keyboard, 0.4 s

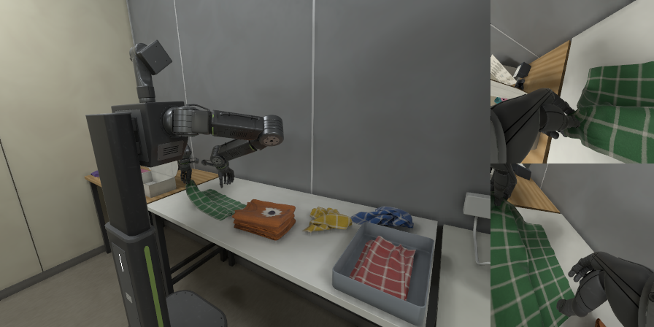R -134 399 1137, -9 100 3, 30 0 96, 41, tips 13 13 104, 18 66 105, 3 66 105, -10 66 102, -23 68 92. L -360 432 1300, -8 98 -19, 6 -18 -98, 0, tips 14 -42 104, 17 -48 107, 3 -37 105, -11 -38 102, -23 -40 91. Base. Camera 547, -2 25 97, 100 6 0

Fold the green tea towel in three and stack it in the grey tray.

R> a17 f3 w44 q11 l1 L> a6 f3 w6 i2 e7 l2
